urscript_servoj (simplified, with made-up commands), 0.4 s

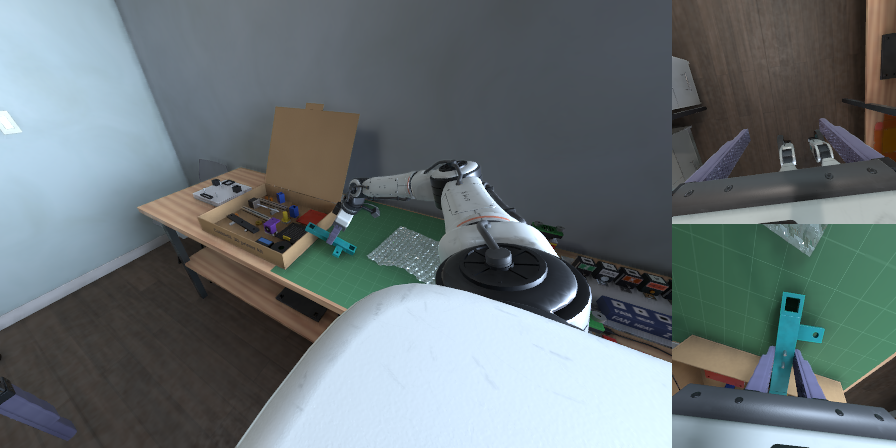R joints 67 82 -91 62 -68 46 140, 468 -664 56, 42 1 -91, -17 98 -7, 32. L joints 85 25 -80 92 -94 99 -115, 479 95 192, 0 0 -100, 0 -100 0, 128. Torso joints 404. Base. Head -60 34. Camera 114 -77 591, 41 -72 -57, -87 -50 0
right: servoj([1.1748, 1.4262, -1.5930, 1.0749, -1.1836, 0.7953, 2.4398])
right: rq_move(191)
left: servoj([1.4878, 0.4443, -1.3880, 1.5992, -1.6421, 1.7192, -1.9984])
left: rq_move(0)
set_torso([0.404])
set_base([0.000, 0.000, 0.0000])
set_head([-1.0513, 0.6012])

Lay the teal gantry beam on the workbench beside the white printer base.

right: servoj([1.2430, 1.4730, -1.5539, 1.1382, -1.2732, 0.8888, 2.4997])
right: rq_move(213)
left: servoj([1.4878, 0.4450, -1.3879, 1.6003, -1.6421, 1.7191, -1.9981])
set_head([-1.0492, 0.6012])
